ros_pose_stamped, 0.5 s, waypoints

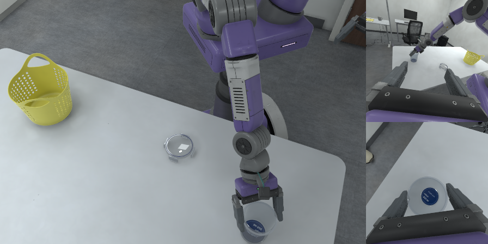R 646 -290 97, 57 -6 -82, -11 -99 0, 94. L 390 98 336, 32 -91 -27, -94 -34 3, 94. Camera 879 -594 954, -56 22 -80, 37 93 0
right_pose: {position: {x: 0.6459, y: -0.2899, z: 0.0966}, orientation: {x: 0.953, y: -0.053, z: 0.299, w: 0.014}}
right_gripper: {position: 0.0940}
left_pose: {position: {x: 0.3904, y: 0.0977, z: 0.3364}, orientation: {x: 0.655, y: -0.452, z: 0.489, w: 0.357}}
left_gripper: {position: 0.0940}

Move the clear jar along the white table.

right_pose: {position: {x: 0.6460, y: -0.2902, z: 0.0959}, orientation: {x: 0.953, y: -0.053, z: 0.299, w: 0.015}}
right_gripper: {position: 0.0540}
left_pose: {position: {x: 0.3904, y: 0.0979, z: 0.3364}, orientation: {x: 0.655, y: -0.452, z: 0.489, w: 0.357}}
